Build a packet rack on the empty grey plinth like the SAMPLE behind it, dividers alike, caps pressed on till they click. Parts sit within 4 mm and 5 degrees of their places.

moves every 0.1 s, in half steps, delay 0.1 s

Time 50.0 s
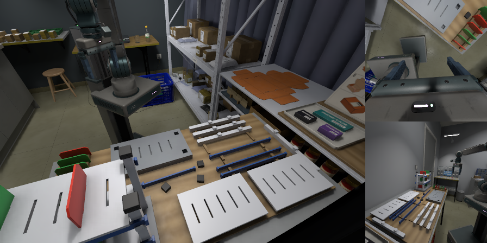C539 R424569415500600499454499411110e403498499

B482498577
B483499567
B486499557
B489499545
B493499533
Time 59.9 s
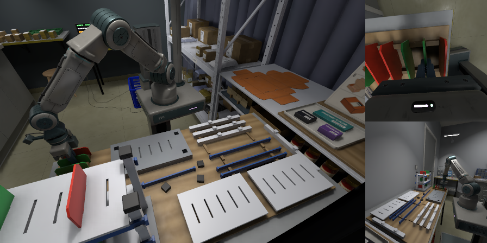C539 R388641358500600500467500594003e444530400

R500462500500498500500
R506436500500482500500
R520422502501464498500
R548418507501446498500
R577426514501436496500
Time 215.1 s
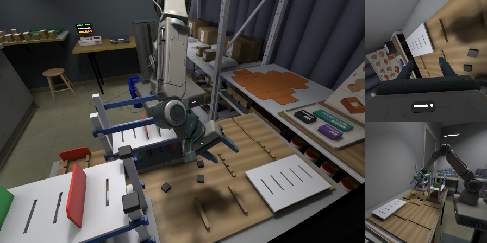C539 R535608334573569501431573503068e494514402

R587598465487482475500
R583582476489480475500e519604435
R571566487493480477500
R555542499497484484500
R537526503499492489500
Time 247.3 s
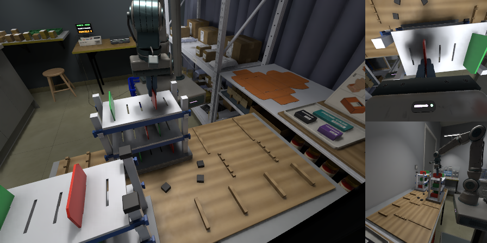C539 R473575378491599506406494467003e473487456

R499508502
R502508501
R504504501
R506504502
R508504502
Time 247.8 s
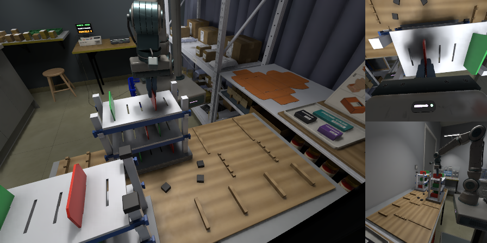C539 R473576378491599506406494467003e473487456

R506504502
R503504499
R499502496499500497500
R497502497497500495500
R494502498496500492500
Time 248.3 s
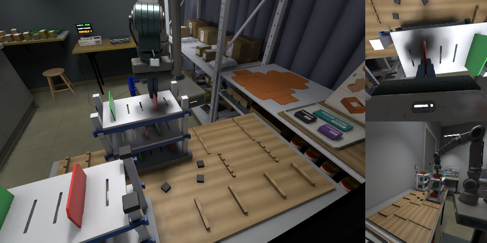C539 R474577378492600506406495467003e473487455

R494504500492500491500
R496504501492500493500
R495506503494500494500
R497506503496500494500
R500506500
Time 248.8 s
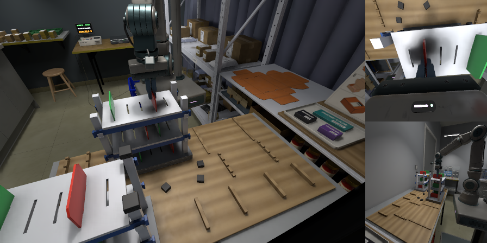C539 R473578378498600501406499466003e473486458

hold
hold
hold
hold
hold
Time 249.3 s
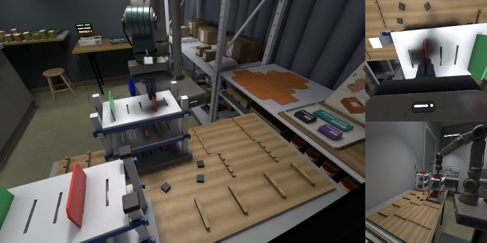C539 R473579378499600500406500467003e473486458

R502502501500500500521
hold
R500502500
hold
hold
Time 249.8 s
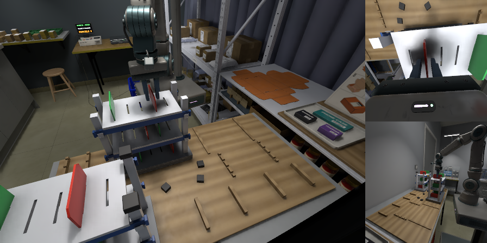C539 R473579378499600500406499467024e473486458

hold
hold
hold
R500482500
R500462500
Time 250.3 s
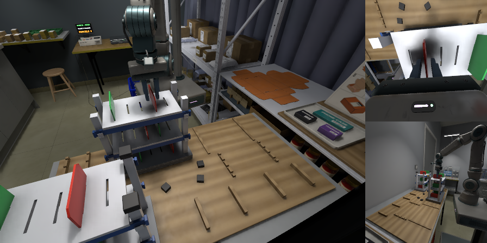C539 R473579378499600500406500467024e473486458

R503440499500498500500
R504434493502494501518
R509448471504488499500
R517474447506482500500
R526510420507478498500
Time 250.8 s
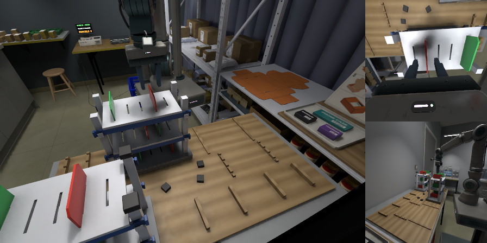C539 R474566377499600501407500463042e473486460

R530538405506478500500
R526568405509476505500e493530376
R521590414510476509500
R512610428507478511500
R509618440505480510500
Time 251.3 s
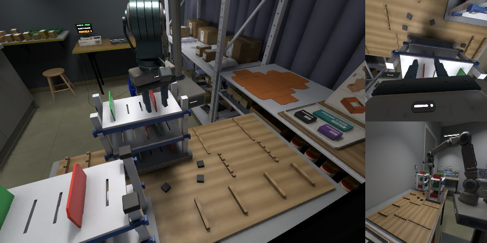C539 R480580353495599509417501444042e473494427

R506622447503484509500
R504622449504488508500
R503624453503490503500
R501626456502490501500
R501626463502490501500
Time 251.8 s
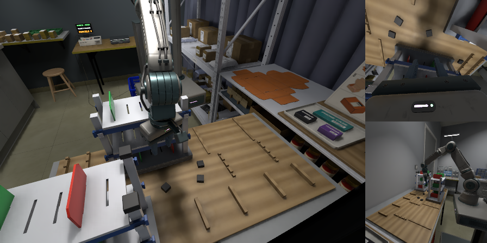C539 R481610340487598513425499434042e475509403

R502622467501490503500
R502608475501492503500
R500590485501492503500
R500562494
R501540498
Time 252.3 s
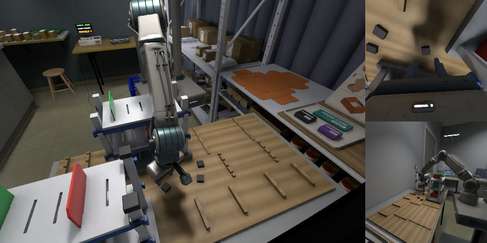C539 R482637333484598514430499428042e477524389

hold
R499506502
hold
R500500500
hold
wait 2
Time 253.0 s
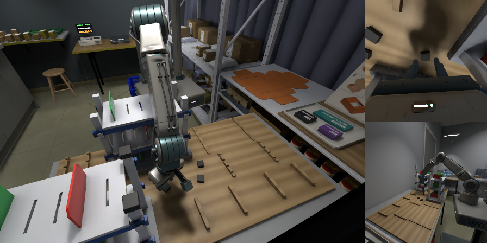C539 R482641333484598513430499428042e478526389

R500514500502498501500
R501530498
R501536498
R500530500500498500500
hold
R499506502
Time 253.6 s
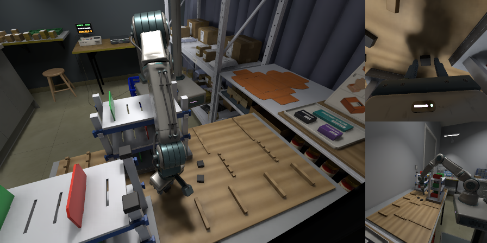C539 R482647332484598514432499427042e478530386

hold
R500500500500500500460
R500500500500500500460
R500500500500500500462
hold
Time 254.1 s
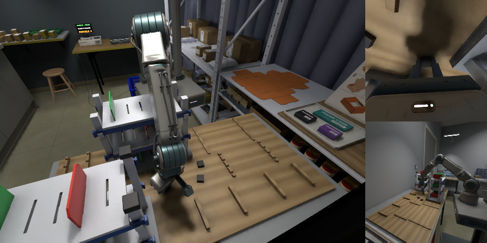C539 R482648332484598514432499427026e478530386

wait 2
R500480500
R500456500500502500500
R502424507498504499500
R506402514496508499500
R510380526494510500500
R514370536492514499500e495416580
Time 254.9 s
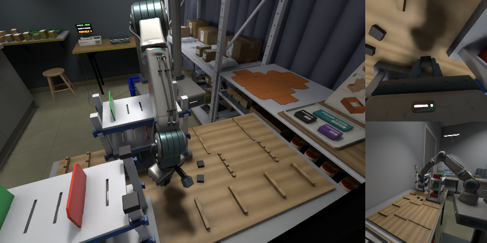C539 R482635334485598513430498429026e478521392

R516366543491516501500e496416591
R514368547491516501500
R517370552491516501500
R516374555492516499500
R513376563492516499500
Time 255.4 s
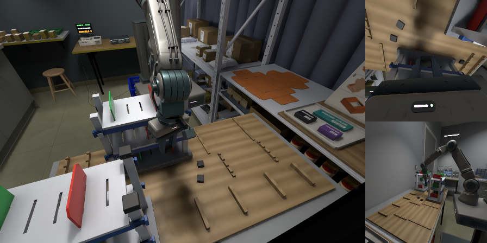C539 R487599346485599506420492440026e477498420

R511382571490514499500
R509390585490512497500
R504402598492512498500
R504420611492514498500
R507438622494514500500
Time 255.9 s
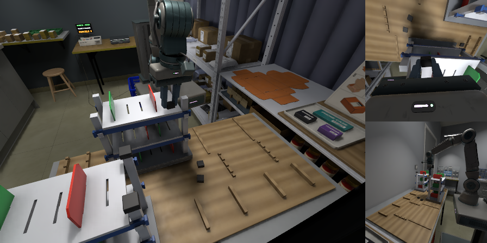C539 R488573365488599499414489450026e476488445

R511460630494518504500
R512482626496520507500
R511506604498520508500
R509524578498518508500
R505532544499512504500
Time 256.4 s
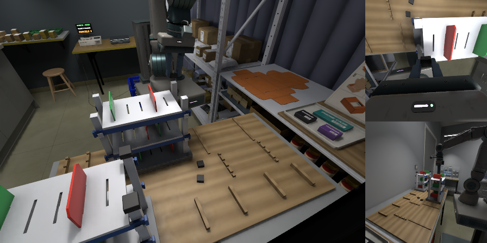C539 R491565397484599495408483466026e473487480

R503532518499506502500
R501520503
R501510498
hold
hold
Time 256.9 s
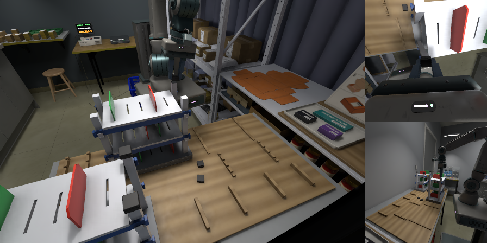C539 R492571400482598496406481470026e473487481

hold
hold
R499502504
R498504506
R498506508498498499500
R498506508
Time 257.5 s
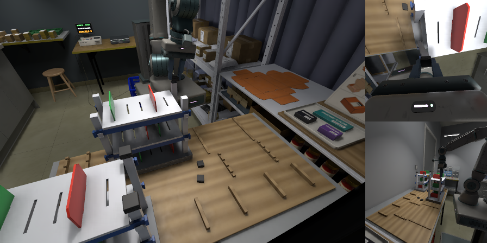C539 R491571401482598495407481470026e473487482

R498508506
R499508502
R499506497
R497502495
R496500492503500497500
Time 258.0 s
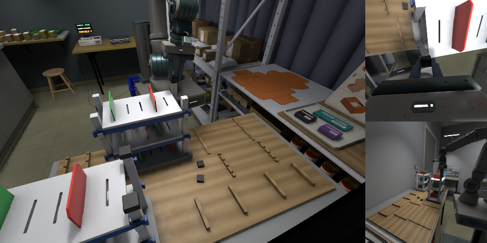C539 R491573402482598495407481469026e473488483

R496502492508500496500
R497502495517500493500
R497502495522500490500
R499504496525500487500
R499506497525500487500
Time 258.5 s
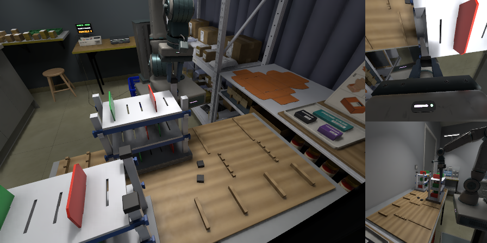C539 R490573400488599507406491467026e473487476

R500506500518500491500
R500506500509500497500
R501506503
R501506503
hold
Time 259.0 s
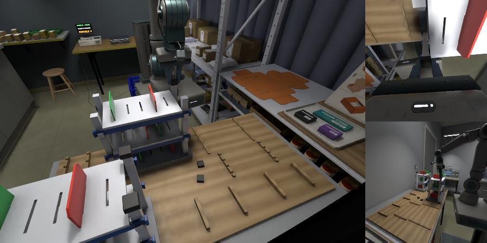C539 R491575400493598518406499467026e474486469

hold
R500500500501500498500
hold
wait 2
R500504500
R500506500
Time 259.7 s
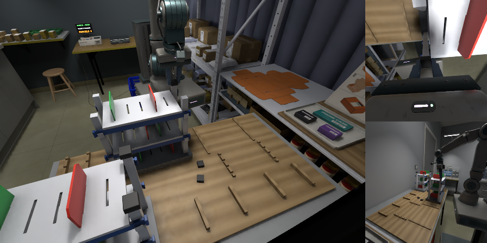C539 R491575401494598518406500467026e474486469

R500510500
R500512500
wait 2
R500508500
R500504500
R500502500
hold
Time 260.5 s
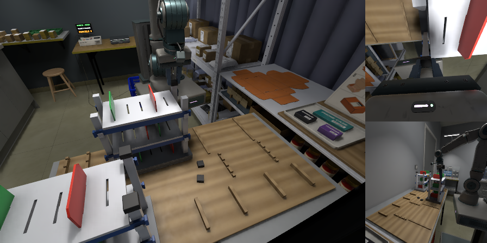C539 R491576401494598518406500467026e474486468

hold
R500502500500500500516
hold
hold
hold
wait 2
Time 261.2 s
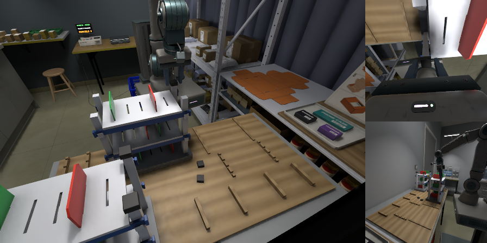C539 R491576401494598518406500467042e474486468

R501482496
R503462490500498500500
R509444478500484500500
R518442464499468502500
R537460438501454503500
R552484418503446503500
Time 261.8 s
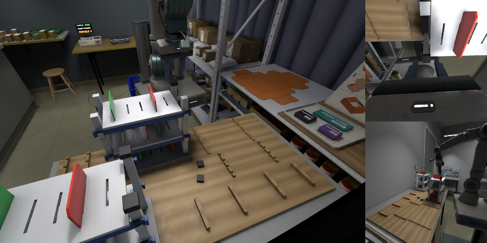C539 R493565395490598517411499454042e475486464

R561514400507440498500
R563536394508434494500
R560560399510430495500
R555578406508428494500
R543600425505434497500e522538398
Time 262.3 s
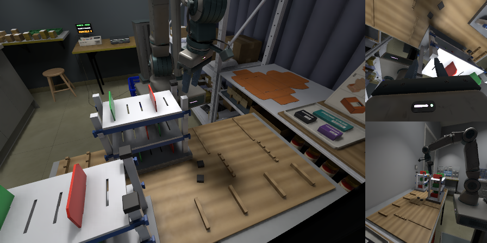C539 R508572371483597516449505414042e482492434

R532616445501442498500
R521630467494452498500
R516634478490458497500
R510636488490464499500
R507636492492466499500
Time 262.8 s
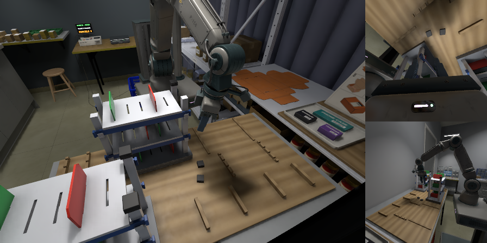C539 R514598360479597507489505401042e486499420

R504636493492470498500
R504630495494474498500
R503614497496480499500
R503594499498484499500
R500566500
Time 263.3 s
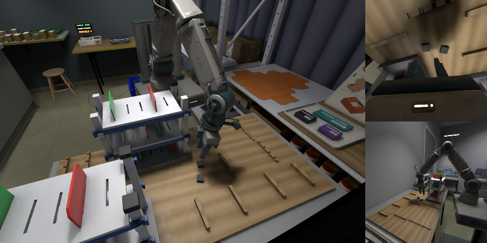C539 R516631358478598497513500401042e493510406

R497540501499496497500
R500518500
hold
hold
hold
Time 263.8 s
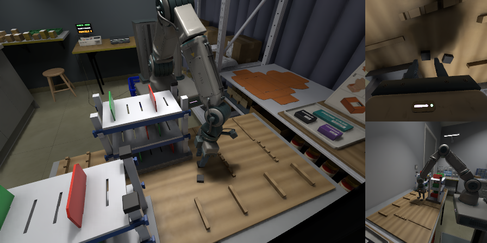C539 R516641358480598495518499402042e495514402

hold
R501516498499502502500
R503532499499504502500
R504538499
R502528501500502500500
R499516502
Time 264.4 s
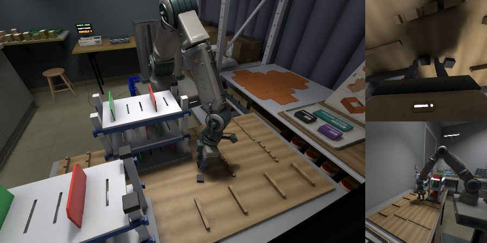C539 R517647357479598496516499401042e498518399

hold
hold
R500498500500500500460
R500498500500500500460
R500500500500500500466
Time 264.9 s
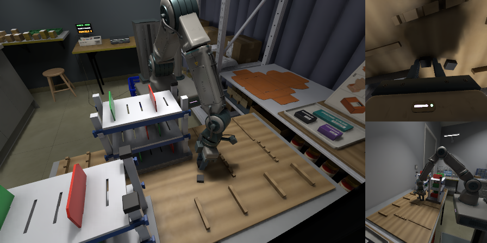C539 R517648357479598496516499401026e498519399

hold
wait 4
R500480500
R500458500
R498428499
R497408501501498503500
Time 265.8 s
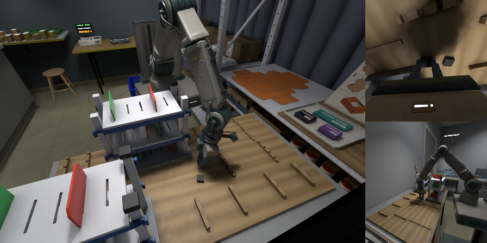C539 R517643358479598496516499401026e497516400

R499384504
R498372506501498503500
R498366508501498503500
R495366509503498503500
R496364511503498503500
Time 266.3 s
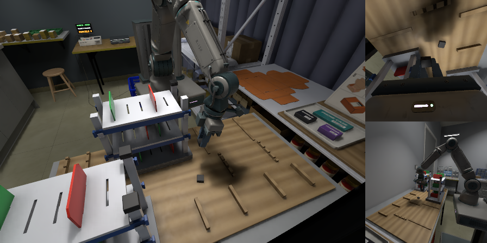C539 R516609359477597496518500402026e488500418

R494364513503496503500
R491366516505494504500
R485370520508492507500
R472380527511490512500
R461396536513486517500
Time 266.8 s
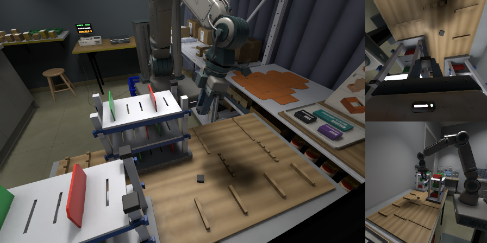C539 R513576365472596500523506403026e483492434

R450434539512486521500
R447472534512486523500
R462506521507490519500
R482522509
R497518501501498503500
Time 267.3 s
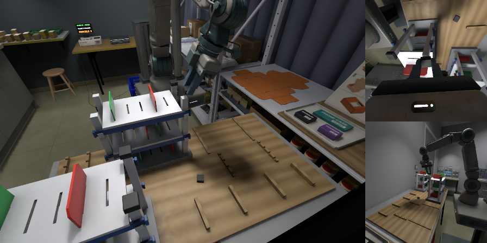C539 R503569371458591503530517406026e482490440

R500508500502500501500
hold
hold
hold
R498502499
R496504499
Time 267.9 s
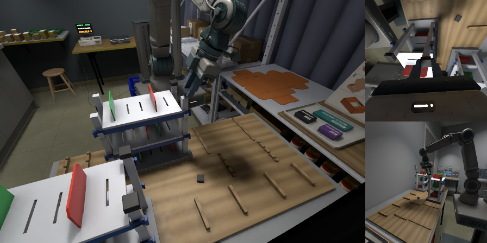C539 R503570371458591504530518406026e482490439

R492506498
R492506498
R492504499
R492504499497500501500
R494506498
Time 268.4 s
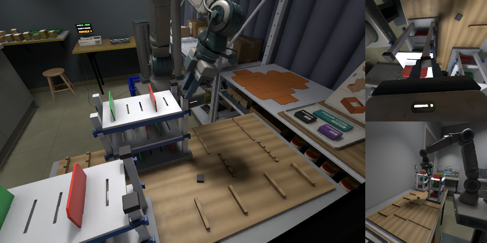C539 R501571371458591503530517406026e482490439

R496510499
R498508499
R495506503
R500500500
hold
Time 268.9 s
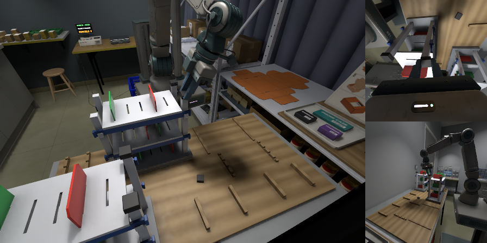C539 R500572371458591503530517406026e481490439

hold
hold
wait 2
R504492501
R508486502
R508488502
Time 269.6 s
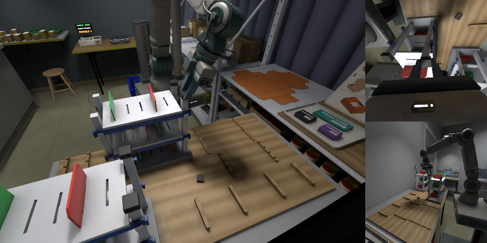C539 R501572371458590503530517406026e482490439

hold
hold
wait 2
R499502497502498501500
R497504495
R496506492
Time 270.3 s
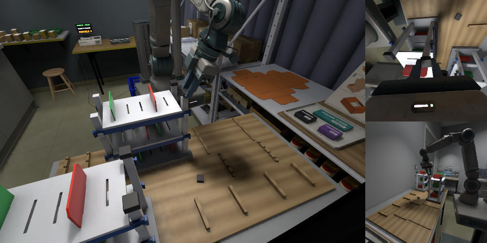C539 R502571371457590503531518406026e482490439

R496506492
R497508495
R499510497
R498508499
R495504503
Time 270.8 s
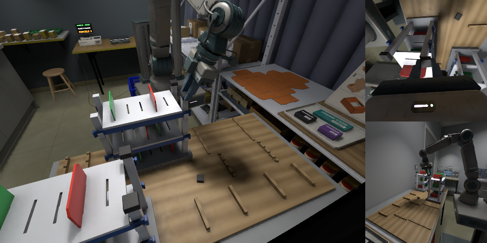C539 R501572370457590503531518407026e482491437

R492504504
R490504505497500495500
R491506503494500487500
R491508503490500480500
R495508503489500475500
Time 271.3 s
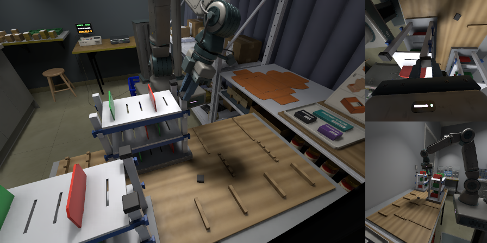C539 R500572370462593500532513406026e480489442

R495510503489500475500
R501500498503500509500
R501498498508500520500
R506500494
hold
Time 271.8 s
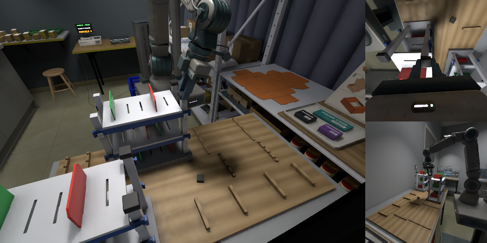C539 R500572370465594498533510406026e480489443

hold
hold
hold
R504494501503500503500
R510488501506502508500
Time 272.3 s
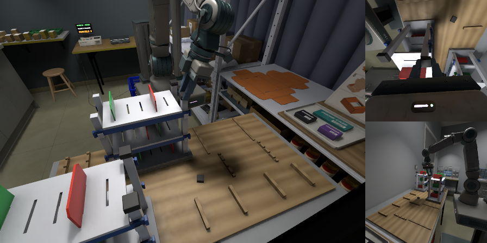C539 R500572370465594499532511406026e480489443

R515488499506502513500
R513494498506502513500
R508498501504500508500
hold
hold
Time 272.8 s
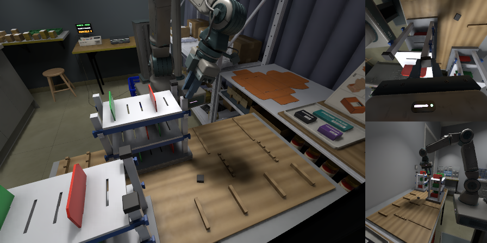C539 R502570370457590503530518406026e482491438

hold
hold
hold
R496502501
R493506502
R491506503
